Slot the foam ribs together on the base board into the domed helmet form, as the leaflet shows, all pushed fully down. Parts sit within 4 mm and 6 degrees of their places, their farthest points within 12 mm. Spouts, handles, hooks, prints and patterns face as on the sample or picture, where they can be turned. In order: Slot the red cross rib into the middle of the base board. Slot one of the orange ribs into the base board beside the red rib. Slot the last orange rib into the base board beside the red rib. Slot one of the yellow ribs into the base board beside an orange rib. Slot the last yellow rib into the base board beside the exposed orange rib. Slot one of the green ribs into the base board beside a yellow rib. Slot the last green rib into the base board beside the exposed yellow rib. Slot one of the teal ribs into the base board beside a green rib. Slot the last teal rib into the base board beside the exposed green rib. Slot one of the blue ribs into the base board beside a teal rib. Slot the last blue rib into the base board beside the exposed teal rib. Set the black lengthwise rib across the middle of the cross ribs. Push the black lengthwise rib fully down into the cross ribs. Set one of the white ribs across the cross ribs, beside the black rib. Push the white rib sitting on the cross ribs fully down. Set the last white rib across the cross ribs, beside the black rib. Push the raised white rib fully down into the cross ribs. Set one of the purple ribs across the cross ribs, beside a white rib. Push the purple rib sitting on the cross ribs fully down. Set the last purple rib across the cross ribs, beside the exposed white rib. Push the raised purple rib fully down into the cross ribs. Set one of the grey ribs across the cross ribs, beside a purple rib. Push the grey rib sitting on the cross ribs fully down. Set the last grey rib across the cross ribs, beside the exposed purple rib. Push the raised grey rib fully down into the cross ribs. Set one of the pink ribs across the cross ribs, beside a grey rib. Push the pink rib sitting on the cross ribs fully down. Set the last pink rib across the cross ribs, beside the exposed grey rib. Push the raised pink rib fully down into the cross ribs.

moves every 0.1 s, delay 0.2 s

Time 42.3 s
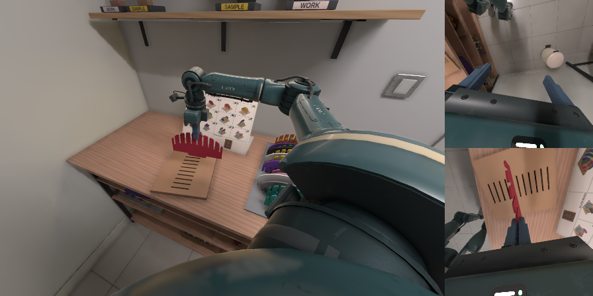C541 R470595371491600501515500599003e547544349 L400535212499600500429499429110e399516145 E455541

R483526509
R493520505
R498513502
R500506501
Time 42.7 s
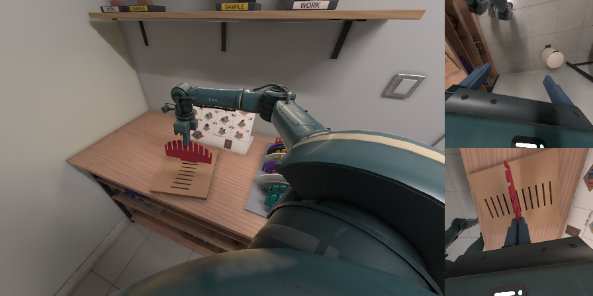C541 R461606375491600501515500599003e538549349 L400535212499600500429499429110e399516145 E455541

R500502500
R501501500
R501501500
hold
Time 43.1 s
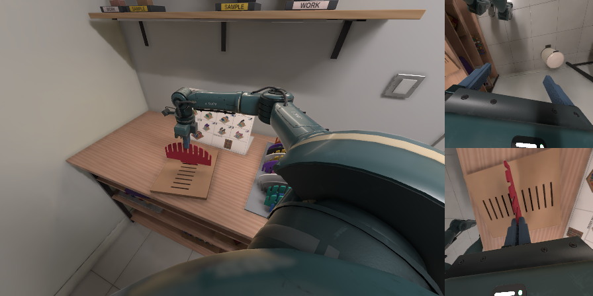C541 R461608375490600501515500599003e538549349 L400535212499600500429500429110e399516145 E455541

hold
hold
R498504500
R496509500500499500500
R495512499499499500500
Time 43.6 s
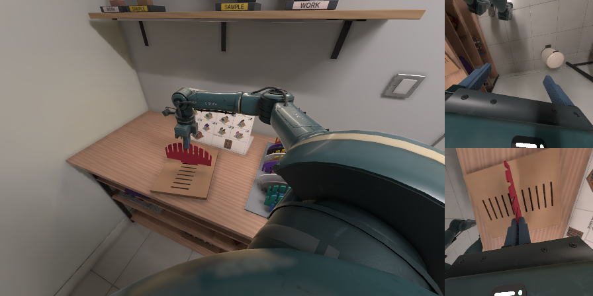C541 R461608375490600501515500599003e537550349 L400535212499600500429500429110e399516146 E455541

R496513499499499500500
R497511500
R499509500
R500507500500500498500
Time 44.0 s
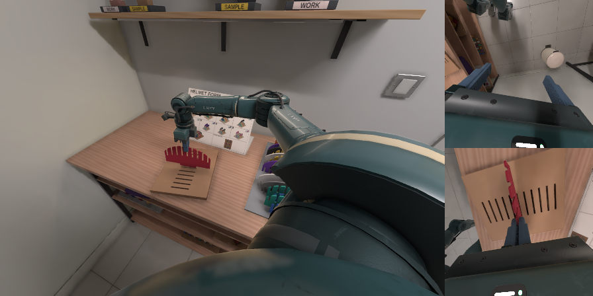C541 R459614375490600500514501599003e535552349 L400535212499600500429499429110e399516145 E455541

R501507500499500496500
R498508500499500494500
R495510500499500493500
R495511500499500494500
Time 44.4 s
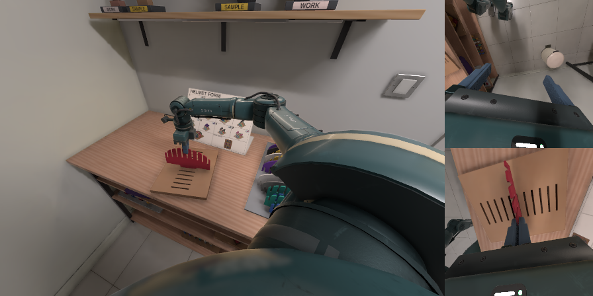C541 R458616375494600500513501599003e532553349 L400535212499600500429499429110e399516146 E455541

R498512500
R500509500
R501508500
hold
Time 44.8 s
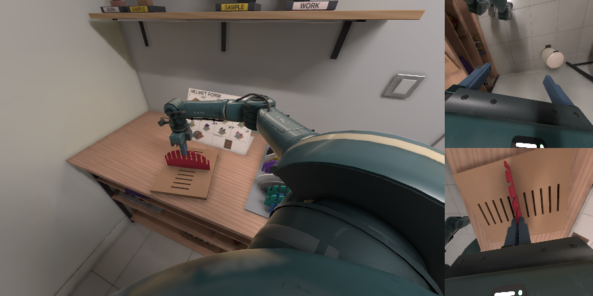C541 R457618376499600499514501599003e526554348 L400535212499600500429500429110e399516146 E455541

hold
R501510500
R501512500
hold
R501512499
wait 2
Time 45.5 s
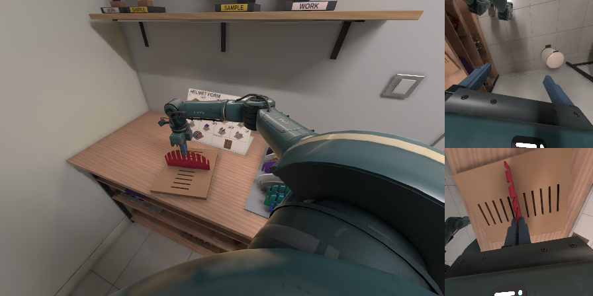C541 R456618376499600500514501599003e526554348 L400535212499600500429500429110e399516146 E455541

R501506500
R500501500500500500510
R500500500
R500499500 L500499500
hold
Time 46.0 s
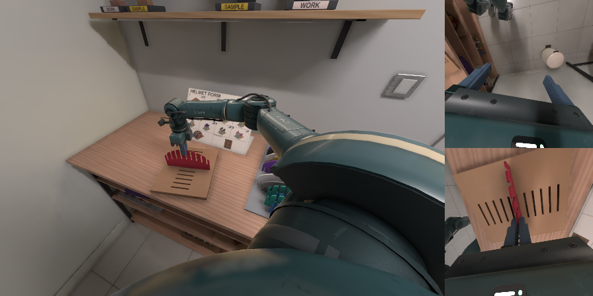C541 R457618375499600500514500599013e527553348 L400535212499600500429499429110e399516145 E455541

hold
hold
R500493500
R501485500
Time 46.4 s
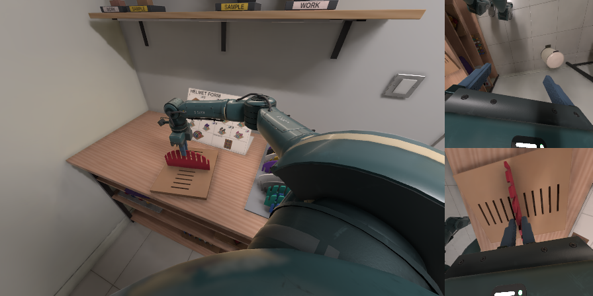C541 R457617375499600500514501599013e527553348 L400535212499600500429499429110e399516145 E455541

R507476501
R517472503
R533480505500502500500e533488503
R547493507500503500500e544493501
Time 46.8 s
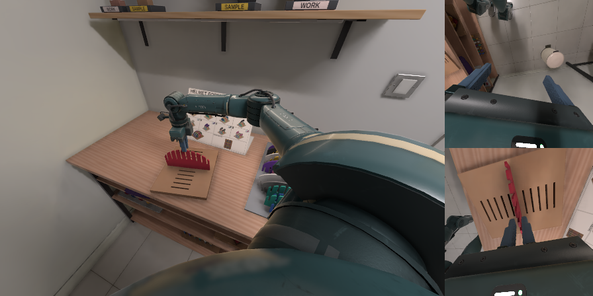C541 R460608376499600500514500599013e532549349 L400535212499600500429500429110e399516146 E455541

R553500508499503500500e547496498
R554500508499503500500
R554499508500503500500
R554499508500503499500
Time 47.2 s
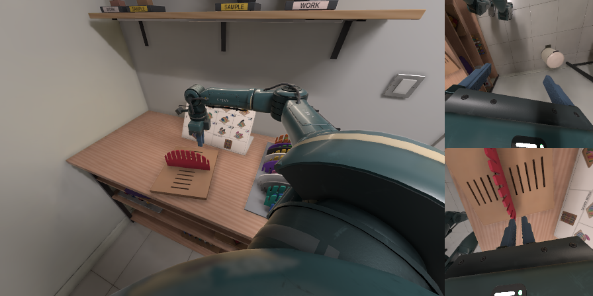C541 R482607379499600500518501598013e551547348 L400535212499600500429500429110e399516145 E455541

R555500508500503499500
R555500508499503500500
R555499508499503500500
R555499508500503500500
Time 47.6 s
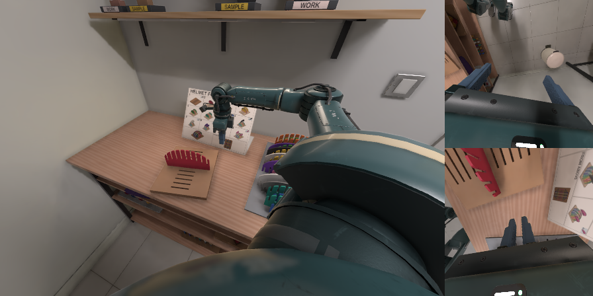C541 R508606383499600500523501597013e569546342 L400535212499600500429500429110e399516145 E455541

R554500507500503499500
R554500507500504499500
R554499508500504500500
R556499508500503500500
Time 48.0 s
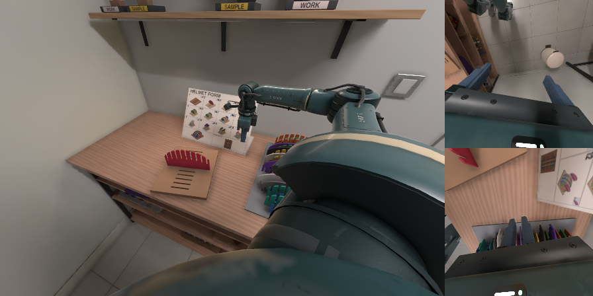C541 R528606386499600500527501596013e583544335 L400535212499600500429500429110e399516145 E455541

R554499508500503500500
R555499508500503500500
R555499508500503499500
R555499507500503499500
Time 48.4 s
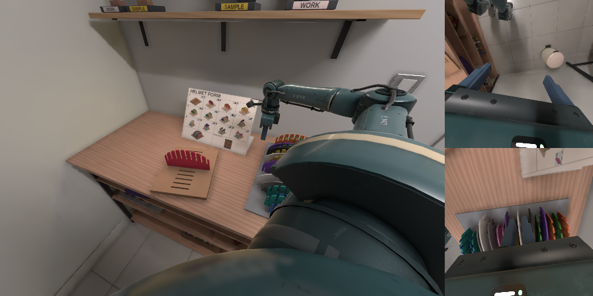C541 R551606390498600500532501595013e592541327 L400535212499600500429500429110e399516145 E455541

R555499508500503500500
R555499508500503500500e508500492
R552500507499503499500e505502495
R548501506500503499500
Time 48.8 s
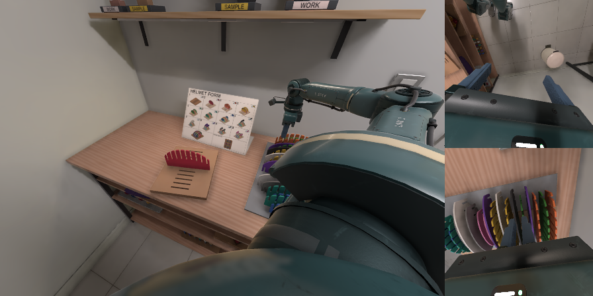C541 R574606394498600500536501593013e597540322 L400535212499600500429500429110e399516146 E455541

R536506505
R525510503
R511509502
R503506501
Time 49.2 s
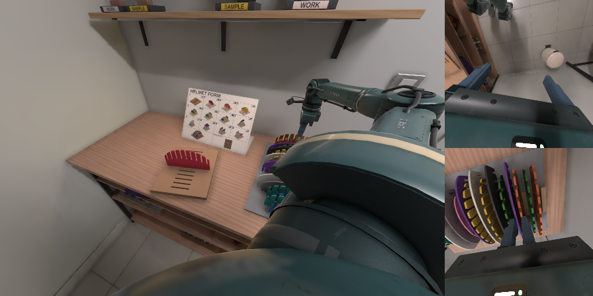C541 R590608396499600500538501592013e597541322 L400535212499600500429500429110e399516146 E455541

R500504501
R500502500
hold
hold
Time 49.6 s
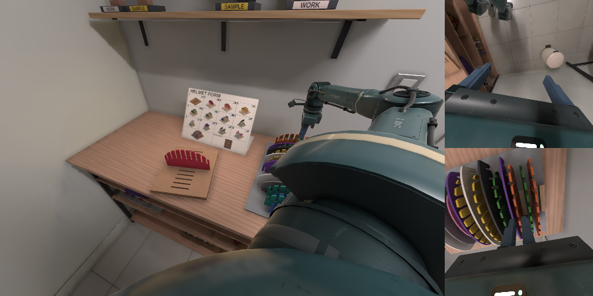C541 R591610397499600500538501592013e596541322 L400535212499600500429500429110e399516145 E455541

R500504499499501500500
R501508499
R500510500
R500509501
R501507502
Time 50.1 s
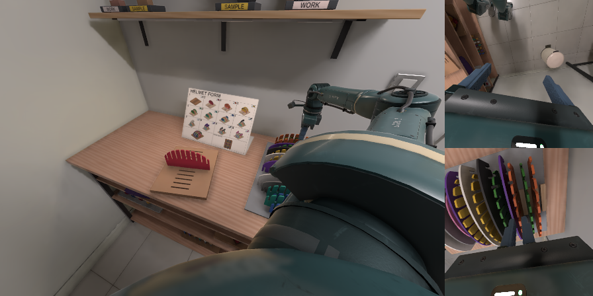C541 R592612396499600499539502592013e596541323 L400535212499600500429499429110e399516146 E455541

R501505503
R501507503
R501509502
R500509501
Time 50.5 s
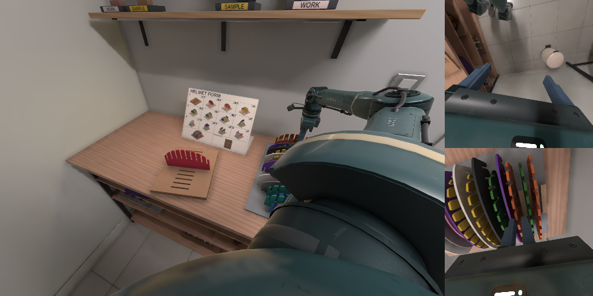C541 R592616397499600499539502592013e594542325 L400535212499600500429500429110e399516146 E455541

R500507500
R500504500
hold
R500501500
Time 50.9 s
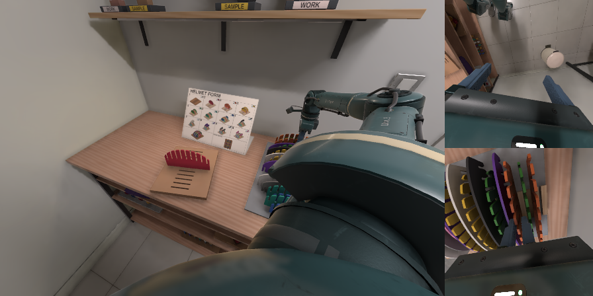C541 R592619397499600499539502592013e593542326 L400535212499600500429499429110e399516145 E455541

R501500500500500500487
hold
R500500500
hold
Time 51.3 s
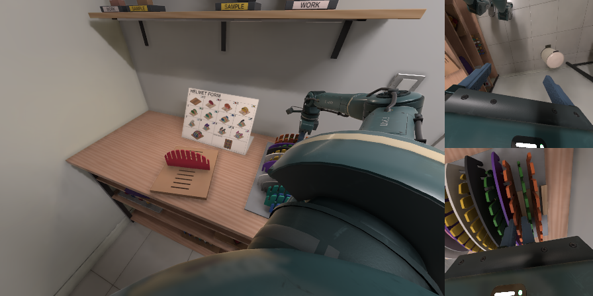C541 R592619397499600499539502592005e593542326 L400535212499600500429499429110e399516146 E455541

hold
hold
R500493500
R499485500
R495475502
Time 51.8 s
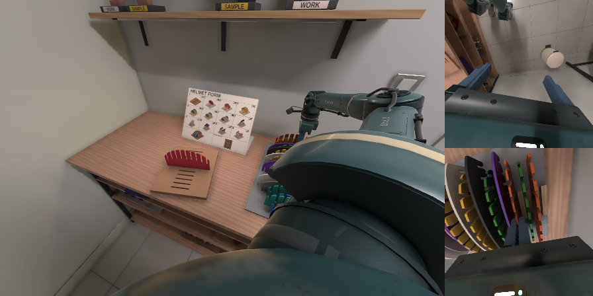C541 R592619397499600499539502592003e594542325 L400535212499600500429499429110e399516146 E455541

R488469505
R478464509
R470462513
R466461514
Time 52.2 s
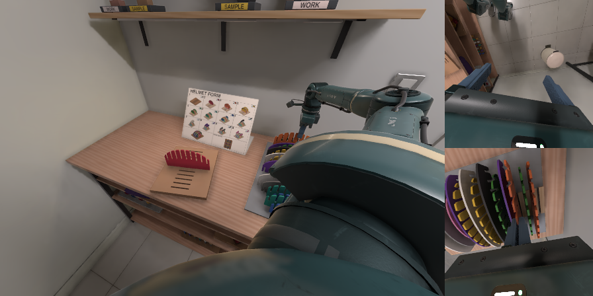C541 R589607399499600499539501592003e594541325 L400535212499600500429499429110e399516146 E455541

R465461514
R462465509
R457470502500500501500
R452480492500498501500
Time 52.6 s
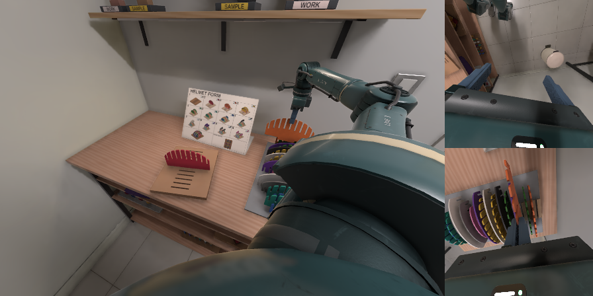C541 R574590404499600499539501592003e587541331 L400535212499600500429499429110e399516146 E455541

R450491483500496502500
R450498477500496502500
R450500475500496502500
R450500476500496502500
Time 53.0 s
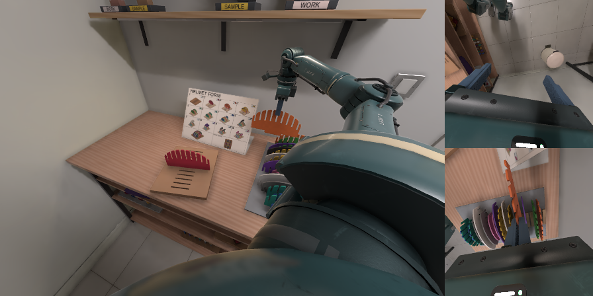C541 R554583400498600500535501594003e587541332 L400535212499600500429499429110e399516146 E455541

R449501475500495502500
R450501474500495502500
R451500475500495503500e491497507 Le500500500
R450500475500496503500
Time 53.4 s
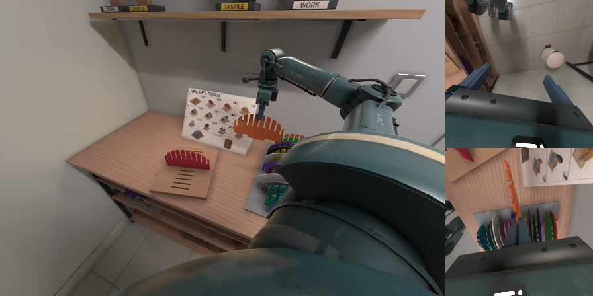C541 R533583388496600500529501596003e585542333 L400535212499600500429499429110e399516146 E455541

R450499475501496502500
R451501475500495501500
R450500475500495502500
R450500475500496502500
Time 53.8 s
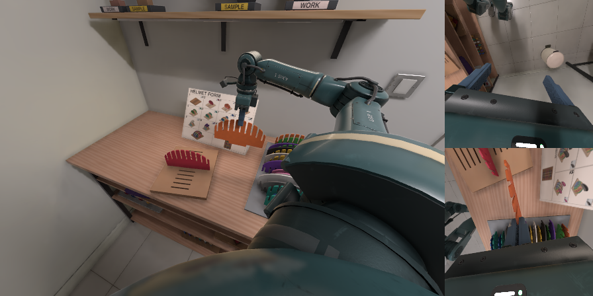C541 R512583377494600501523501597003e578541338 L400535212499600500429499429110e399516146 E455541

R450501476501496502500
R449504478501496502500
R450508482500496502500
R452519491e462503512
